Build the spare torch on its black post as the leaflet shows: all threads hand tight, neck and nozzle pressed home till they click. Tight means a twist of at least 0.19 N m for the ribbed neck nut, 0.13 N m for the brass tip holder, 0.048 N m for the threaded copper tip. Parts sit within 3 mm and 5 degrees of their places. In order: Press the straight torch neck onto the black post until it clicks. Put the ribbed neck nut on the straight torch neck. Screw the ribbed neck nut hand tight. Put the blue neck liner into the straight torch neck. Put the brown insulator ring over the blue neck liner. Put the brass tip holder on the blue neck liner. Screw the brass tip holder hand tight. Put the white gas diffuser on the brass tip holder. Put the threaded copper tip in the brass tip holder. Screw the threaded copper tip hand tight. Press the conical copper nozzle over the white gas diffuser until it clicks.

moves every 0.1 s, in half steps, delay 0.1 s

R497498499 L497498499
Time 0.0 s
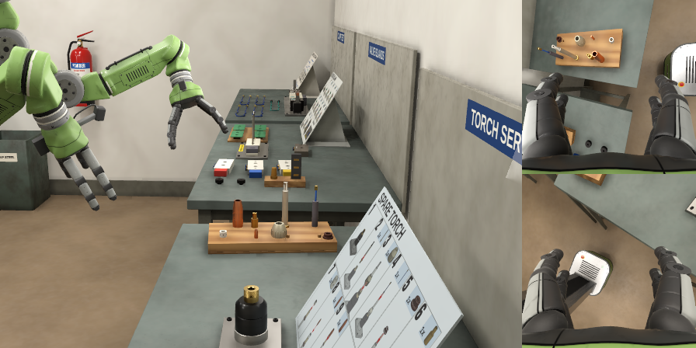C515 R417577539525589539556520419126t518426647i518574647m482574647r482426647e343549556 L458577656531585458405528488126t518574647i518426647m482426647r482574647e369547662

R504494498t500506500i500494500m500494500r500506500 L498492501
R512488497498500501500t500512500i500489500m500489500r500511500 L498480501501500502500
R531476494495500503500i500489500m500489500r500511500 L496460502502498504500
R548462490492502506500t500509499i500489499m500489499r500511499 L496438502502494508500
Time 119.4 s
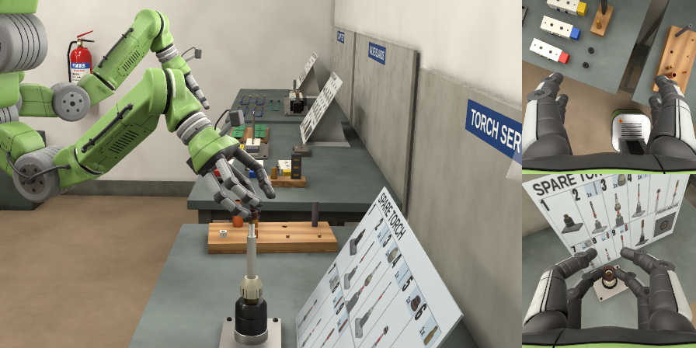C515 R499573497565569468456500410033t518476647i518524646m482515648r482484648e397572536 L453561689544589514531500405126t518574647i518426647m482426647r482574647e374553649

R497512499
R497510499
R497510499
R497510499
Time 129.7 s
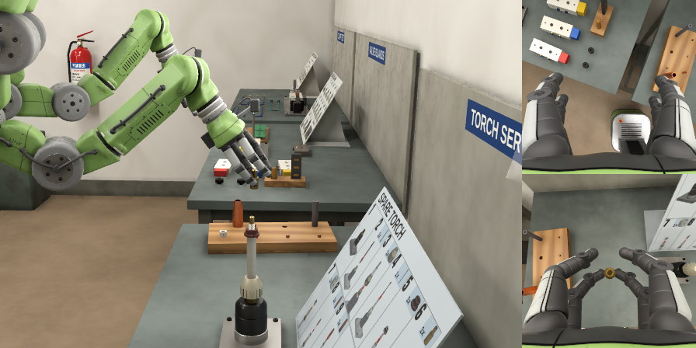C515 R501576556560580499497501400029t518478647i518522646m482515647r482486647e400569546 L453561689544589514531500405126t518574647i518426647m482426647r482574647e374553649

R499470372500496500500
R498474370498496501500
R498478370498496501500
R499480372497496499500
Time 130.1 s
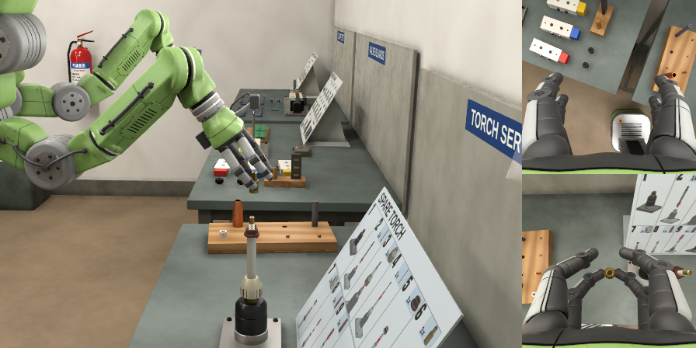C515 R501571530559581501501501400029t518478647i518522646m482515647r482486647e402566539 L453561689544589514531500405126t518574647i518426647m482426647r482574647e374553649

R497486377499496498500
R497490386500496500500
R496498404
R498502426497498499500
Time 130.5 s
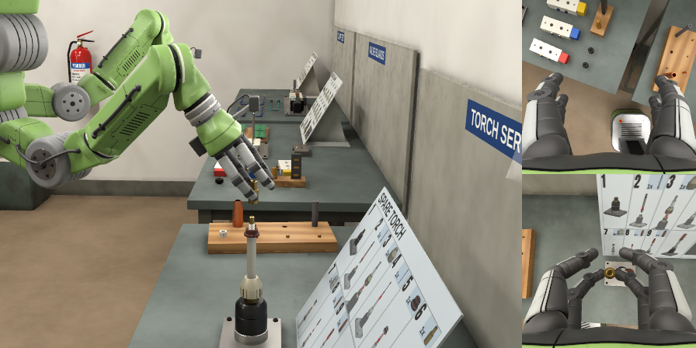C515 R501568506559580503504501400029t518478647i518522646m482515648r482486647e406563531 L453561688544589514531500405126t518574647i518426647m482426647r482574647e374553649

R497508453497498499500
R498510477
R497508493
hold
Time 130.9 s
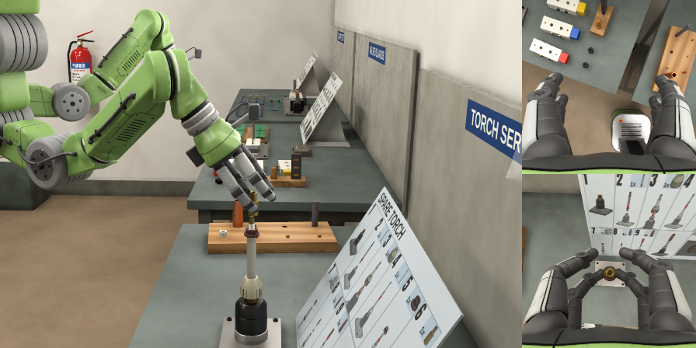C515 R501571497559580504505500400029t518478647i518522646m482515648r482486647e408562527 L453561688544589514531500405126t518574647i518426647m482426647r482574647e374553649

hold
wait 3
R497498504
hold
R496498502500498500500
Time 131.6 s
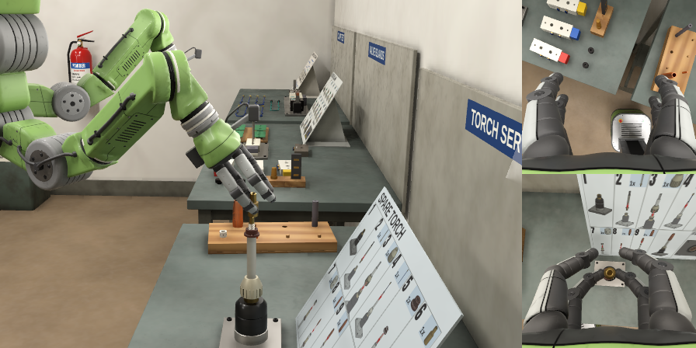C515 R501571497559580503505500400029t518478647i518522646m482515648r482486647e407563527 L453561688544589514531500405126t518574647i518426647m482426647r482574647e374553649

R496498502
hold
hold
R496502502
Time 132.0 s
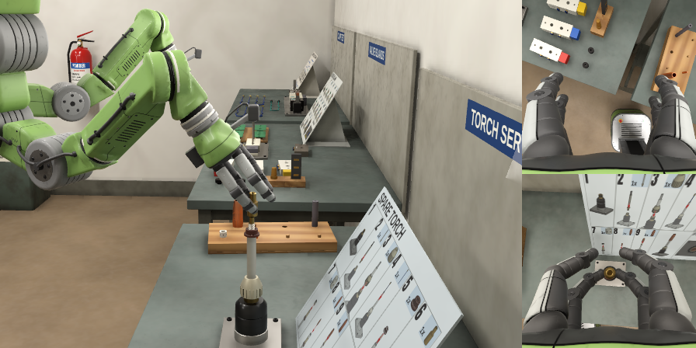C515 R501571498559580504506500400029t518478647i518522646m482515648r482486647e407563527 L453561688544589514531500405126t518574647i518426647m482426647r482574647e374553649

R493504503
R493508503
R496508502
R498510501
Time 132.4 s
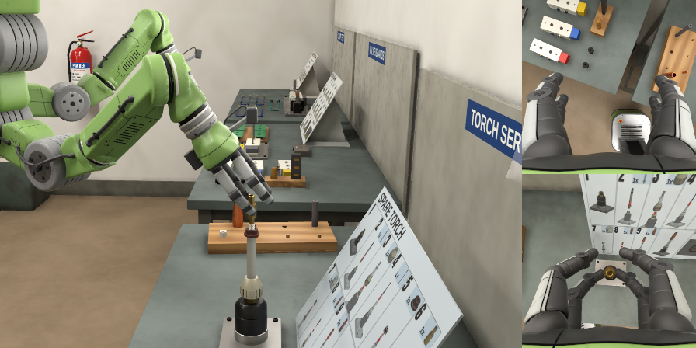C515 R500572498559580504506500400029t518478647i518522646m482515648r482486647e406563527 L453561688544589514531500405126t518574647i518426647m482426647r482574647e374553649

R498510501
R498510501
R497510499
R497510499
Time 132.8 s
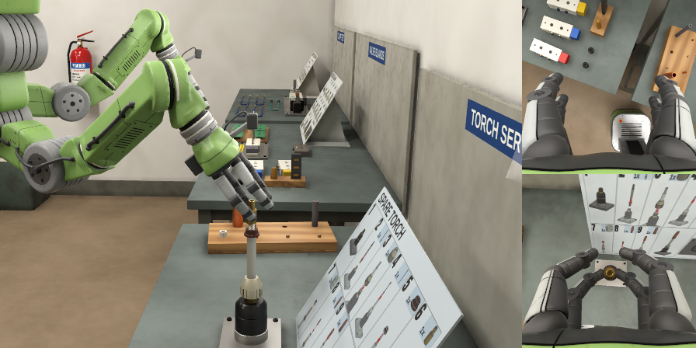C515 R500574498559580504506500400029t518478647i518522646m482515647r482486647e406564528 L453561688544589514531500405126t518574647i518426647m482426647r482574647e374553649

R498512501
R498508501
R496506502
R496506502
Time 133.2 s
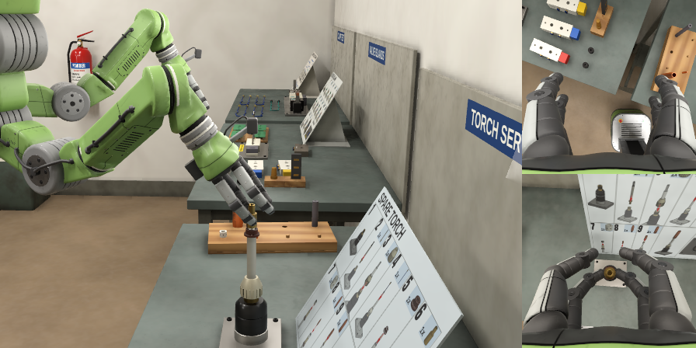C515 R500576498559580504506500400029t518478647i518522646m482515648r482487647e405565528 L453561688544589514531500405126t518574647i518426647m482426647r482574647e374553649

hold
hold
R498506501502518499500
R497506499502536499500
R497506499500552500500
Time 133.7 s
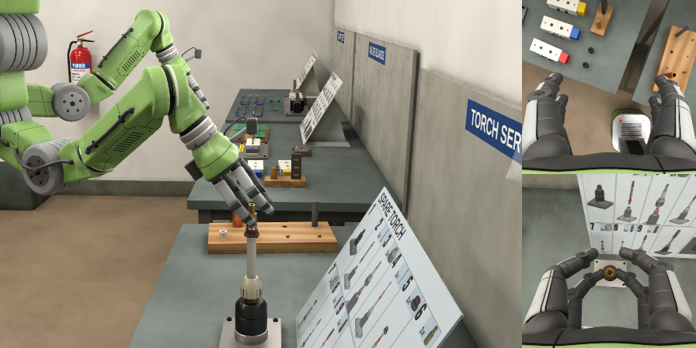C515 R500576498560580501502500400029t518478647i518522646m482515647r482487647e405566529 L453561688544589514531500405126t518574647i518426647m482426647r482574647e374553649

R497506499501562502500
R497506499501568502500
R497506499500570500500
R496504497500570500500
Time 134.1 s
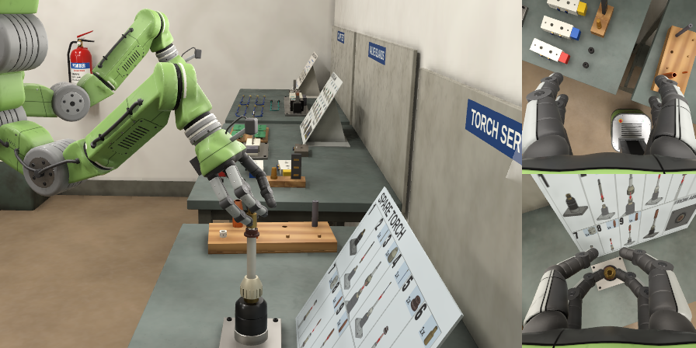C515 R500576497555580478463500407029t518478647i518523646m482515648r482487647e404567533 L453561689544589514531500405126t518574647i518426647m482426647r482574647e374553649

R496504497500570500500
R496504497500570500500
R496504497500570500500
R496504497501570502500
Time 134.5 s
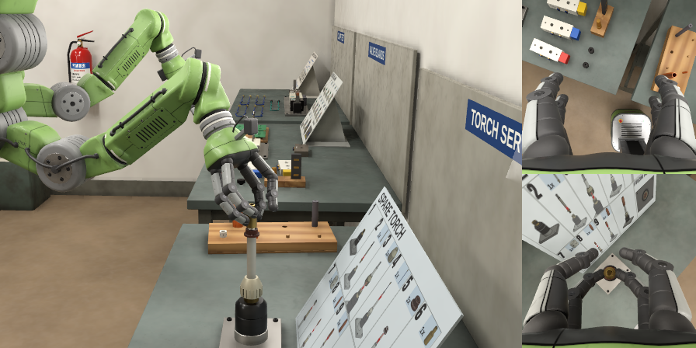C515 R499576496539580455424500435029t518478647i518523646m482515648r482487647e410566536 L453561689544589514531500405126t518574647i518426647m482426647r482574647e374553649

R496504497501568502500
R497504499500554500500
R497504499500538500500
R496504500500522500500
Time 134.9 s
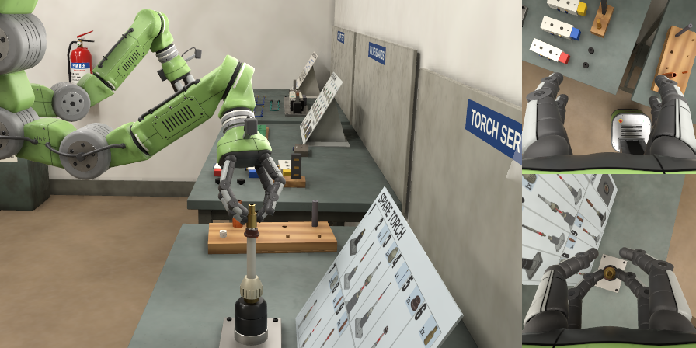C515 R499576495516580443403501475029t518478647i518523646m482515648r482487647e420560538 L453561689544589514531500405126t518574647i518426647m482426647r482574647e374553649

hold
hold
R497504499m500508500r500492500
Rm500510500r500491499
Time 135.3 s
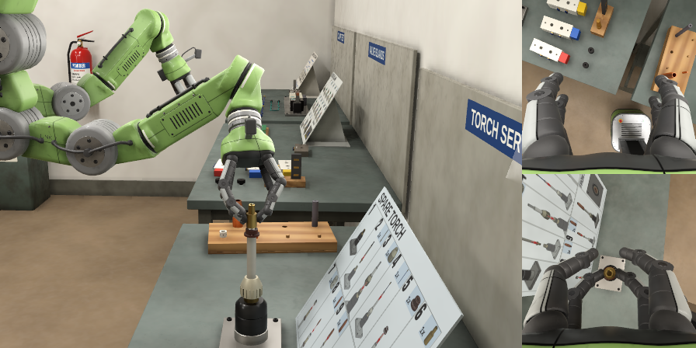C515 R498576495510580441401501484029t518478647i518523646m482515647r482487647e422558538 L453561689544589514531500405126t518574647i518426647m482426647r482574647e374553649

Rm500509499
Rm500508500r500491500
Rm500502500r500496501
Rm500499500r500499501
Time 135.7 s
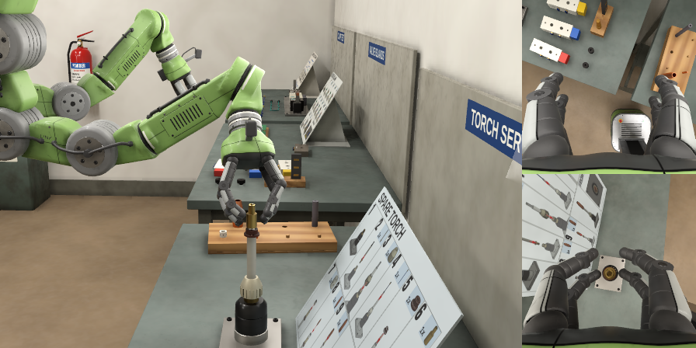C515 R498577495510580441401500484029t518478647i518523646m482524647r482478646e422559538 L453561688544589514531500405126t518574647i518426647m482426647r482574647e374553649

hold
hold
hold
R498500501500488500500
R499500498503474501500
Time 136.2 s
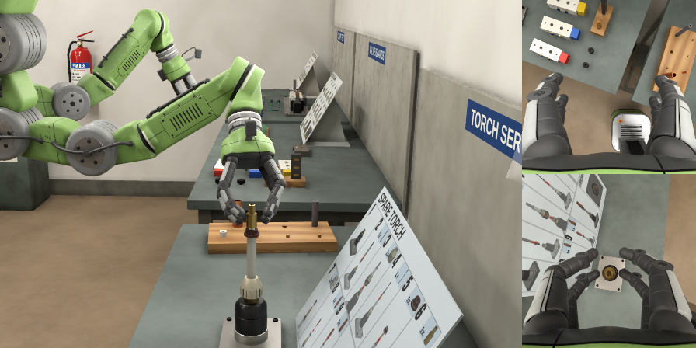C515 R498577495510580441401500483029t518478647i518523646m482523647r482477647e422559538 L453561689544589514531500405126t518574647i518426647m482426647r482574647e374553649

R500500496519456507500
R503500492536442514500
R505500493542430522500
R508502494540424528500
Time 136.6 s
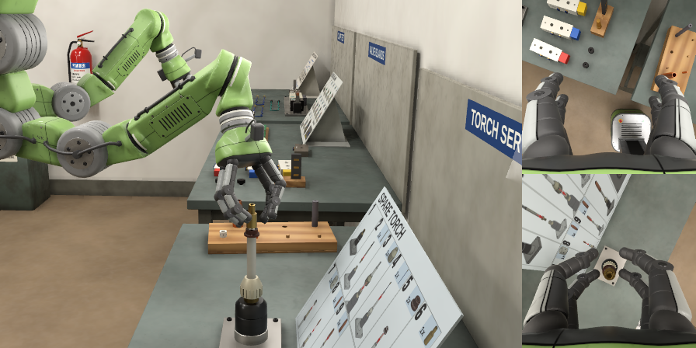C515 R499578495521589460412499452029t518478647i518523646m482523647r482477647e419559534 L453561689544589514531500405126t518574647i518426647m482426647r482574647e374553649

R512504497539424535500
R511506499538430542500
R509502505529436537500
R505500506517442525500
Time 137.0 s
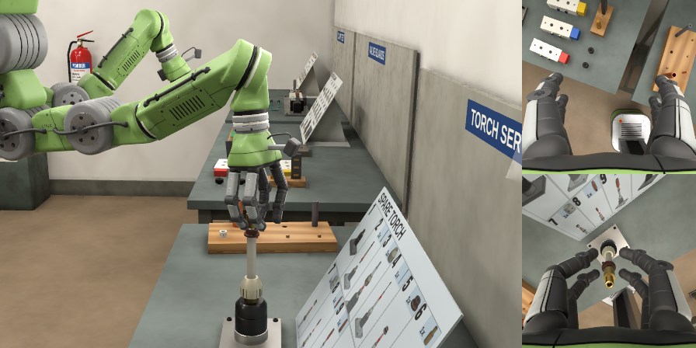C515 R501579495507600494448499415029t518478647i518523646m482523647r482477647e427545525 L453561688544589514531500405126t518574647i518426647m482426647r482574647e374553649

R499500507507456510500e514458493 Le500502500
R495498504502470504500
R495496503500486500500
hold
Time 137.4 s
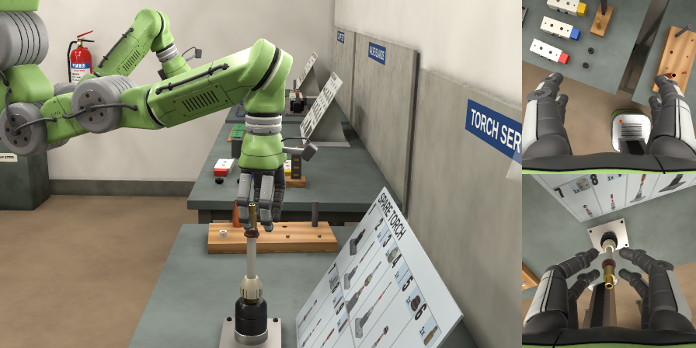C515 R502580496499600500474500403029t518478647i518523646m482523647r482477647e432535522 L453561688544589514531500405126t518574647i518426647m482426647r482574647e374553649

R498498501499500498500
hold
hold
Rt500503500i500497500m500492500r500508500
